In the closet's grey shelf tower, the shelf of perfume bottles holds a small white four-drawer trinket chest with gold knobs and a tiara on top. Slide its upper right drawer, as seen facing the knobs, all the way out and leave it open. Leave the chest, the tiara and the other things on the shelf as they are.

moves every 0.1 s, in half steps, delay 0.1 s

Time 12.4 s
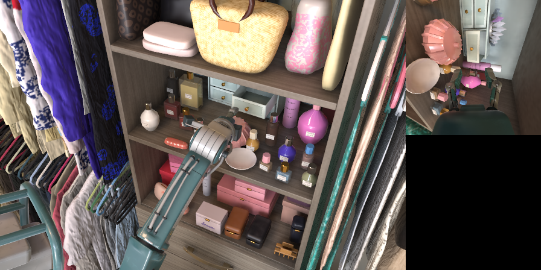C540 R518656448534534588513406532042

R483478452
R490486470
R496492485
hold
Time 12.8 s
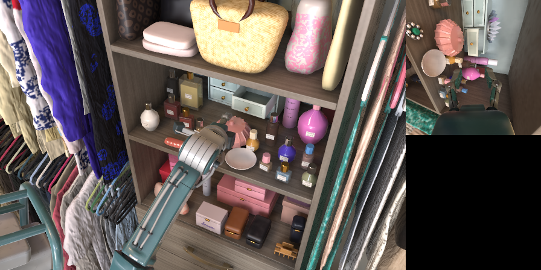C540 R514651437534534588513406532042

hold
hold
hold
R501498498
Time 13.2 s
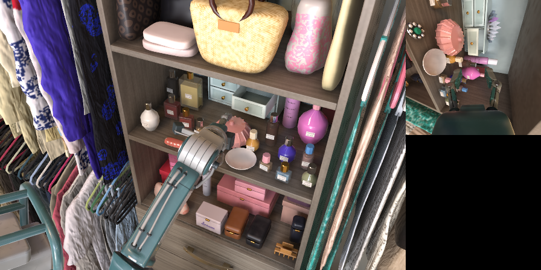C540 R513651436534535588513406532042

hold
hold
hold
hold
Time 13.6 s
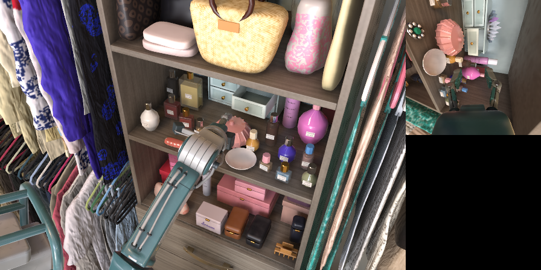C540 R513651437534535588513406532042

done
